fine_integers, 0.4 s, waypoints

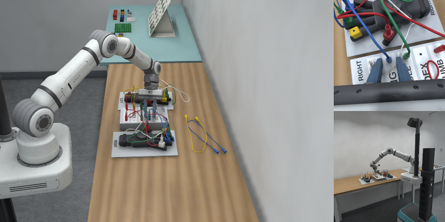R 535 308 62, -16 -54 -82, -96 28 0, 28. Base. Camera 247 -1302 1051, 19 84 -51, 98 -22 1
53480,30777,6241,15647,-20932,4830,2761,0,0,0

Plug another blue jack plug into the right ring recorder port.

55044,35572,13448,15933,-20975,4410,2768,-1,1,0
